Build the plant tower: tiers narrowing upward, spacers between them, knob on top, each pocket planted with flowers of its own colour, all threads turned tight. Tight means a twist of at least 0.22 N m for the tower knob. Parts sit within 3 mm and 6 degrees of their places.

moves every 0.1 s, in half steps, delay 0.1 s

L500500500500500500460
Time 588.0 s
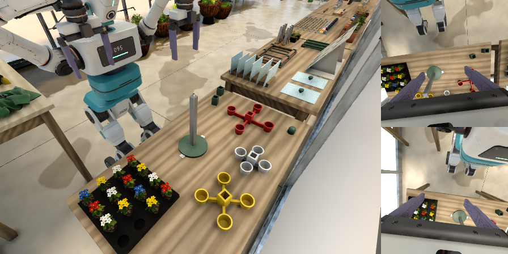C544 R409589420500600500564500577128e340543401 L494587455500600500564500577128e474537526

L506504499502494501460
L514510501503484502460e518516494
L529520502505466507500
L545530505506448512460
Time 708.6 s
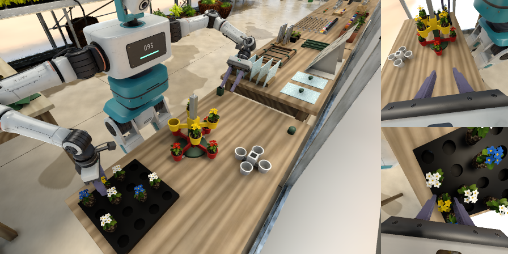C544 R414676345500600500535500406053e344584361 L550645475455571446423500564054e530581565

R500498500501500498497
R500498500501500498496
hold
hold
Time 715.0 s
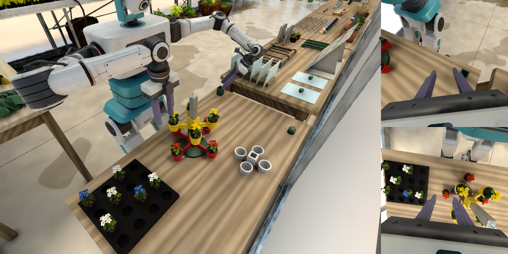C544 R474624385501600501565499576053e412560342 L550658507443582509517501599054e540580554

R468544406e427536489 L509528569496566489500
R468544406e431534494 L509522550496550492500
R469546404e440530498 L506514531498532496500
R469546404 L502506514498516499500
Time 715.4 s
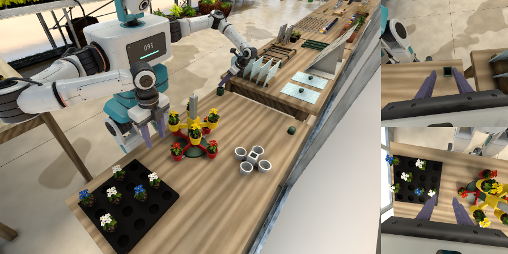C544 R467633364501600501565499576053e395568339 L552664522460586531561500579054e537580558

R468546406
R470542410
R473540415
R480530435
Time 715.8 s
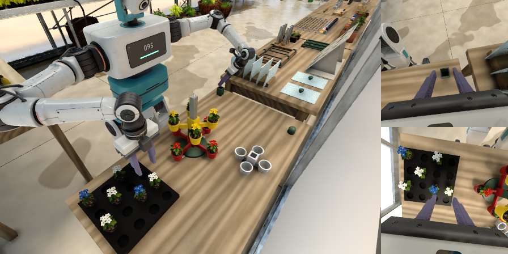C544 R461642345500600501565499576053e385574340 L552665524463587533567500575054e536580559

R487518459
R495508481
hold
hold
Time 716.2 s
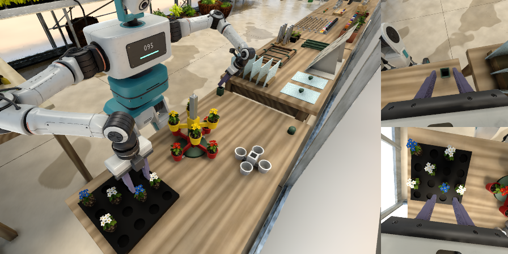C544 R457648333500600501565499576053e382576341 L552665523463587533566500575054e536580559

hold
hold
hold
R500498503
hold
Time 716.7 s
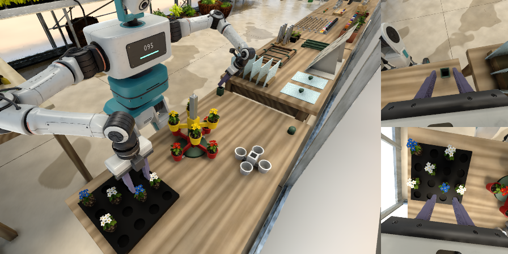C544 R457648333500600500565500576053e382576341 L552665523463587533566500575054e536580558

hold
hold
L499508502
L498516503
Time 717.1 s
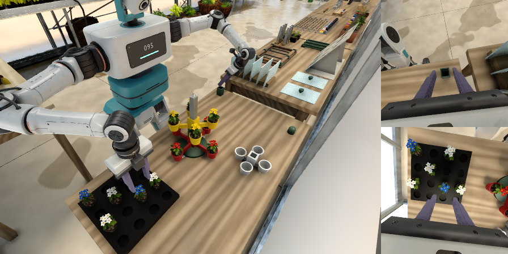C544 R457648333500600500565500576053e382576341 L552665523463587533566500575054e536580558

L496530505
L492542507
L492548507
L494546508
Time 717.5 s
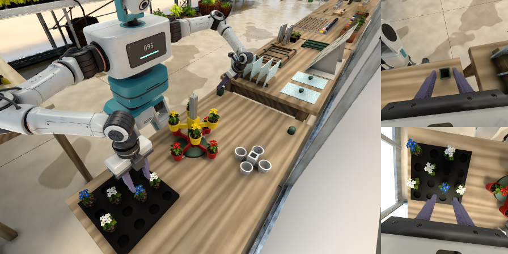C544 R457648333500600500565500576053e382576341 L550672525462587533566500575054e537581558

L495534506
L496522502
L499510502
hold
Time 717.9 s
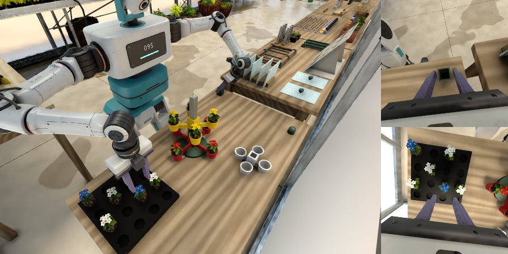C544 R457648333500600500565500576053e382576341 L549679526462587533566500575054e538582556

hold
L498500499500500500460
L498500499500500500460
L500500500500500500460
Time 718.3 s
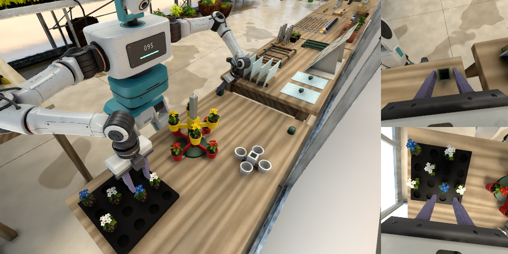C544 R457648333500600500565500576053e382576341 L549679526462587533566500575054e538582556

hold
hold
L500500500500500500461
hold
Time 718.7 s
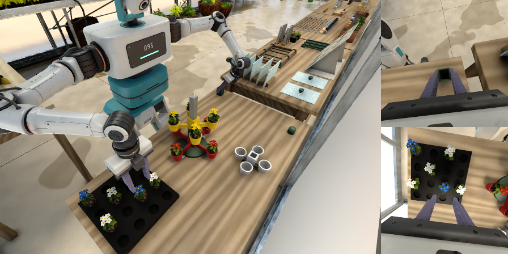C544 R457648333500600500565500576053e382576341 L549679526463587533566500575035e538582556

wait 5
L500488500
L500474497500498500500
L494454485500494500500
L488440470502488501500
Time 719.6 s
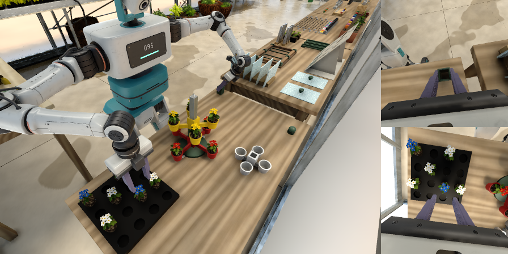C544 R457648333500600500565500576053e382576341 L549675525462587532565500576035e537582557

L480436448502478501500
L472438429500470500500
L466442420500466500500
L466442417500466503500
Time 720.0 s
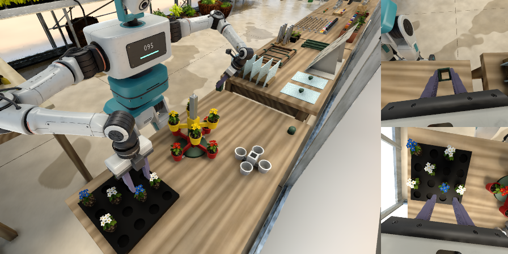C544 R457648333500600500565500576053e382576341 L544661512458587525550499586035e537580558

L467442416499464502500
L469442414499464502500
L467442416499464502500
L469442414500464500500e514478476
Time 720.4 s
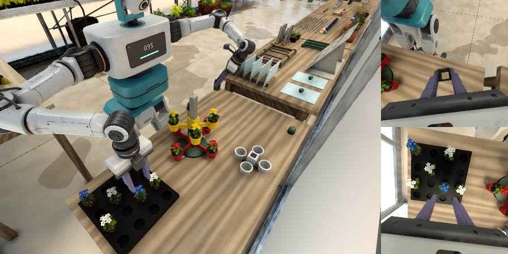C544 R457648333500600500565500576053e382576341 L537648493452587513526500597035e540578554

L469444414500464500500
L469442414499464502500
L470442415499462502500
L470442415499464502500
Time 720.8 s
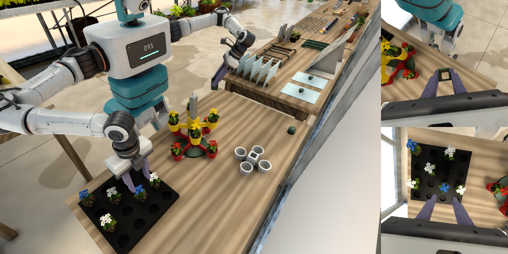C544 R457648333500600500565500576053e382576341 L530635474450587499498500600035e543574548

L469442414499464502500
L470442415499464502500e512470466
L470442415500464500500e510464465
L470442415500464500500e510466462
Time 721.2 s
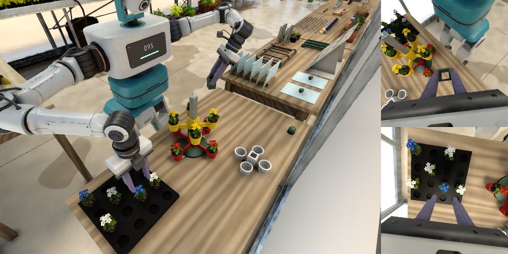C544 R457648333500600500565500576053e382576341 L523622455452587486471499596035e546568540

L473442415497464500500e507464459
L473442415497464500500
L472442416499464502500
L472444416500464500500
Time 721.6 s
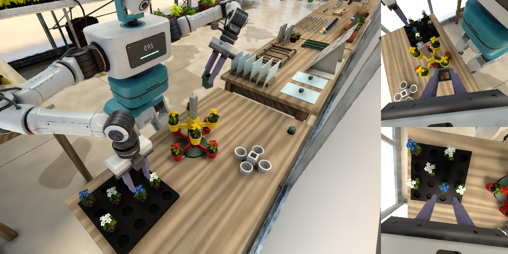C544 R457648333500600500565500576053e382576341 L517609436458587473446500584035e548559530

L475446419500464500500
L477448426497468500500e488450454
L484462446497476500500
R500500500 L489478469500486500500
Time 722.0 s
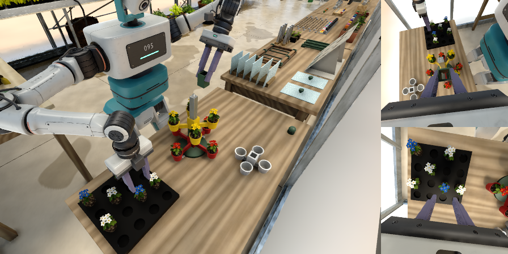C544 R457648333500600500565500576053e382576341 L511598419466587464427500568035e547549518

L497490485499494502500
hold
hold
L499500502
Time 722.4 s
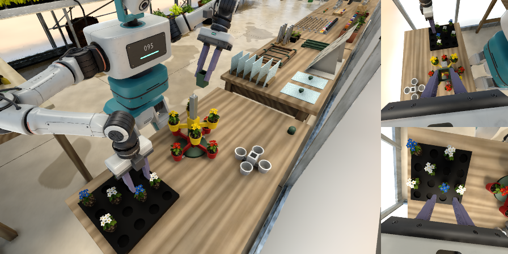C544 R457648333500600500565500576053e382576341 L510596416467586462424500565035e546546515

hold
hold
L495502493
L487504484501498498500
L475506470
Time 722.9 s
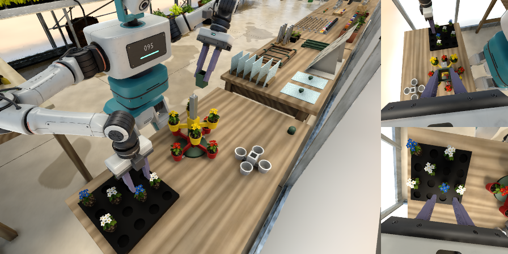C544 R457648333500600500565500576053e382576341 L509596415467587462424500565035e546546515

L467510461
L467516461
L474518469498500499500
L485522483
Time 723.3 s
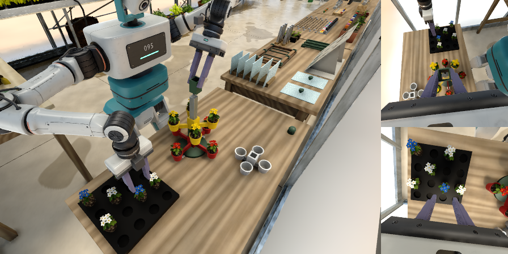C544 R457648333500600500565500576053e382576341 L503599407468587462423500564035e545543506

L495524493
L498524499
L500524500e500500497
L502518501
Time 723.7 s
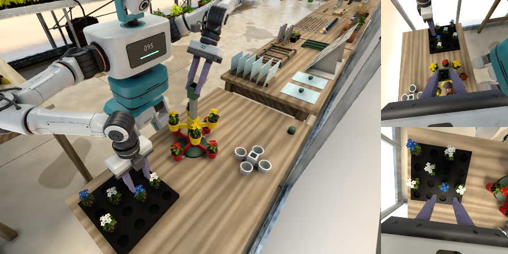C544 R457648333500600500565500576053e382576341 L501603406469587462423501564035e545544503

L502510501
hold
hold
hold
L500512500
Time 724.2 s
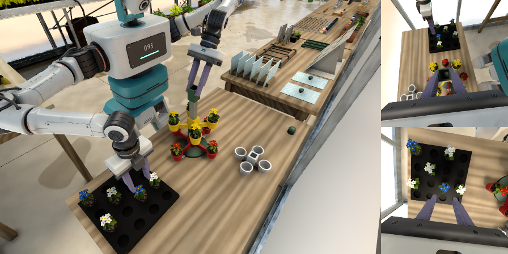C544 R457648333500600500565500576053e382576341 L502606406469587462423501564035e545544503

L500528500
L499552502
L500570500
L500576500
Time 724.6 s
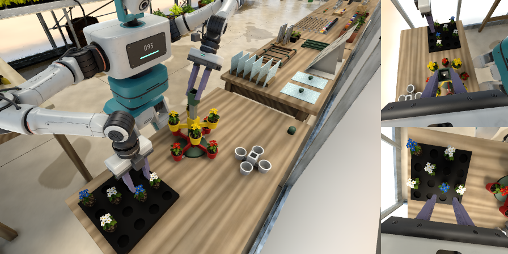C544 R457648333500600500565500576053e382576341 L502610406469587462423501564035e546547503

L500570500
L500554500
L500538500e500506490
L500522500
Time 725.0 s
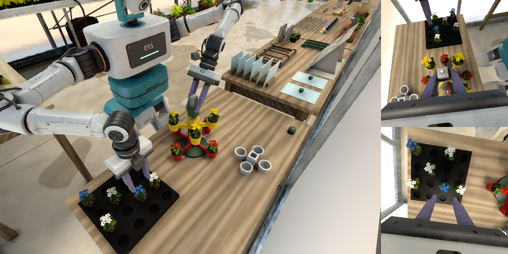C544 R457648333500600500565500576053e382576341 L502628406469587462423501564035e549553500

L500510500501500498519
L500504500
hold
hold
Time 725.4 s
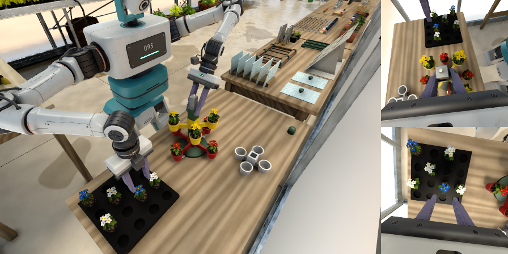C544 R457648333500600500565500576053e382576341 L501630406469587462423501564035e548552499

hold
hold
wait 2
L507494508
L515486517
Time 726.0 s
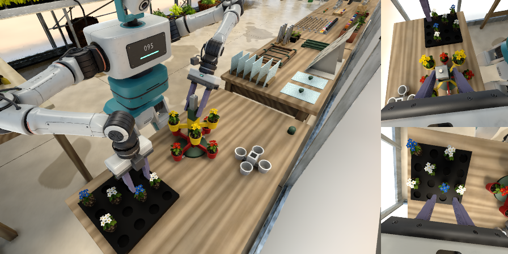C544 R457648333500600500565500576053e382576341 L502631406469587462423501564054e548552499

L526476528500498500500
L540468537500496500504
L559468529503482500500
L576476514504468498500
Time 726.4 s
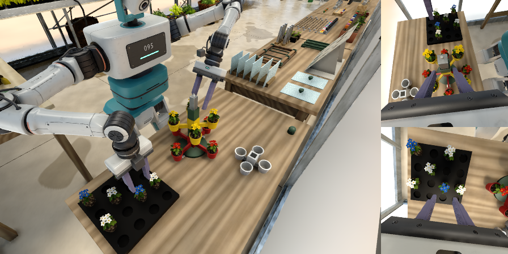C544 R457648333500600500565500576053e382576341 L509625412471587461421501561054e549553508

L592488496508452496500
L604496485511440496500e487468497
L606498479511436496500e485464483
L604500478510436497500e487470472
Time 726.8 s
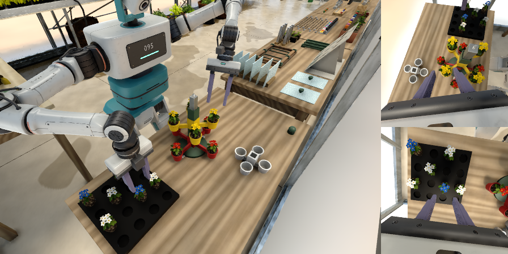C544 R457648333500600500565500576053e382576341 L530622411488590459404500526058e547549513

L594514475510440497500
L582530468508444499500
L565550460507448501500
L553566453507454501500e497520416
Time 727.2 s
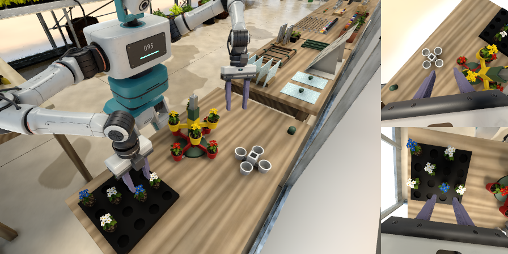C544 R457648333500600500565500576053e382576341 L550627405506593464402499481058e545544504

L547574450507456501500e500538413
L543576449506456502500e495544412
L541576448506456502500
L541576448504456501500e487566413
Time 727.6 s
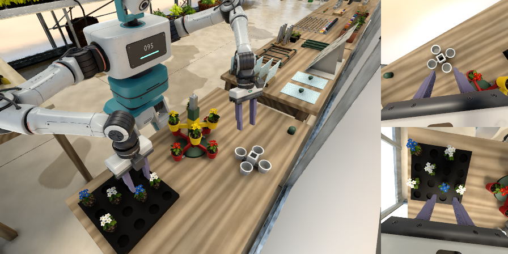C544 R457648333500600500565500576053e382576341 L561643394515595474414500449058e545551485

L540574450503458502500e485578422
L538568456503462502500e476574427
L524550466503472502500
L512532479502484501500
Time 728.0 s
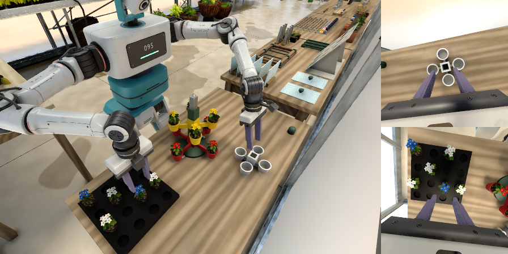C544 R457648333500600500565500576053e382576341 L569658384520597483434500425058e541567467

L506514489
L501506498498498499500
hold
hold
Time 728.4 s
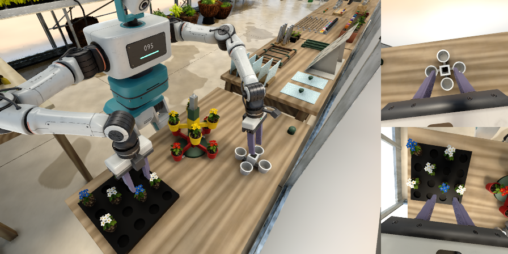C544 R457648333500600500565500576053e382576341 L570661382520597484438500422058e538572462

L501506498
L502516497
L502532497
L502544497
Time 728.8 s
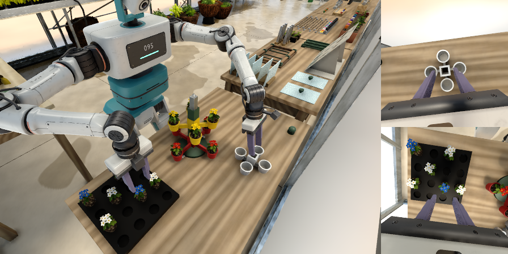C544 R457648333500600500565500576053e382576341 L571663382521597484438500422058e538573461

L505548497
L504546495
L502534497
L501520498
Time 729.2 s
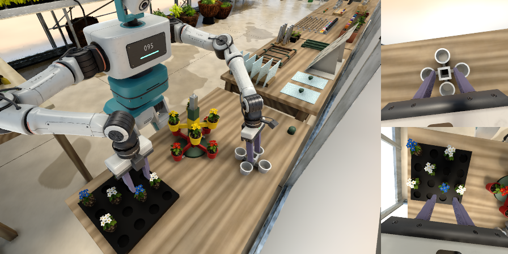C544 R457648333500600500565500576053e382576341 L571674381520597484438500422058e536581459

L500508500
hold
hold
L500500500500500500460
L500500500500500500460
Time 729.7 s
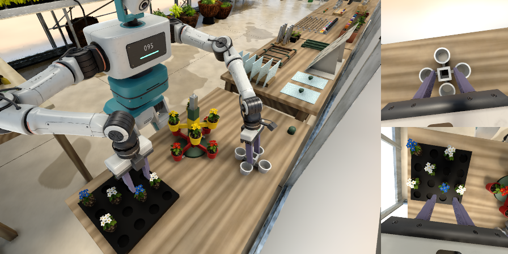C544 R457648333500600500565500576053e382576341 L572675381521597484438500422058e536583458

L500500500500500500460
L500500500500500500460
L500500500500500500490
L500500500500500500490
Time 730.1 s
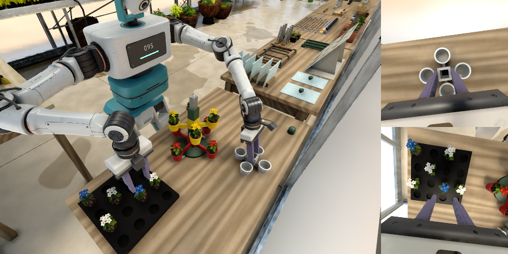C544 R457648333500600500565500576053e382576341 L572675381521597484438500422039e536583458

L500500500500500500490
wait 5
L500488500
L499472502
L492446504500508500500
L481424508499516502500
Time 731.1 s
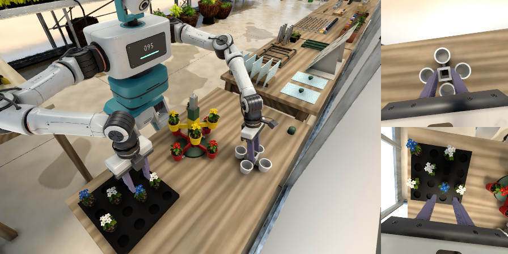C544 R457648333500600500565500576053e382576341 L571671381521596484437500422039e536581459

L468412515500528503500
L457410519502538501500
L450408522500542500500
L447408525502544501500
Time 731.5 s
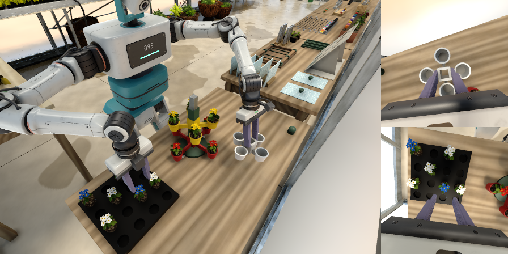C544 R457648333500600500565500576053e382576341 L563652384516596479420500439039e541566468

L446408523502544501500
L446410523502544501500e502450545
L446410526502546501500e501454544
L446408526502546501500e501462541
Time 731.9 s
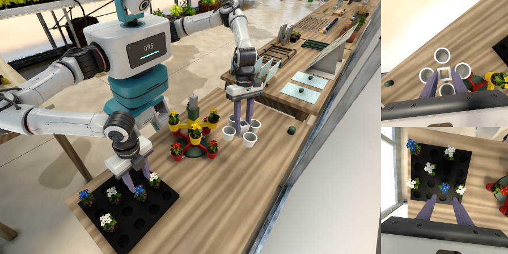C544 R457648333500600500565500576053e382576341 L552632390508597475405500469039e543554479

L447408525500546500500e498468534
L447408525500546500500e496470530
L445408525502544501500e493472525
L446410526500544503500e492474519
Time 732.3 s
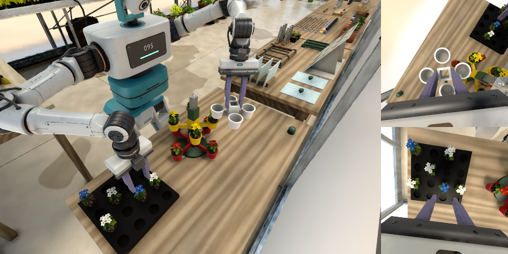C544 R457648333500600500565500576053e382576341 L540611396500597474400501504039e543546488

L446416526502546501500
L442424528500548500500
L435448530500554500500
L436470533502554501500
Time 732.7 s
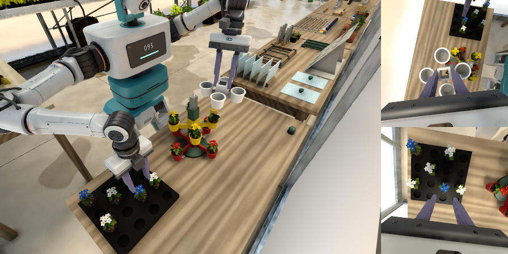C544 R457648333500600500565500576053e382576341 L527594402490597476408501540039e541541492

L452488526502542501500
L468498518500528503500
L484500508499514502500
L496500502500504500500
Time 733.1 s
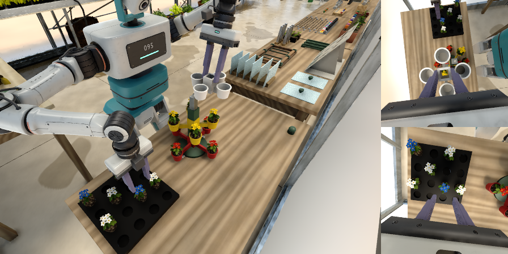C544 R457648333500600500565500576053e382576341 L517591407483597480423500564039e542541493

hold
L500500500
hold
hold
L490500500
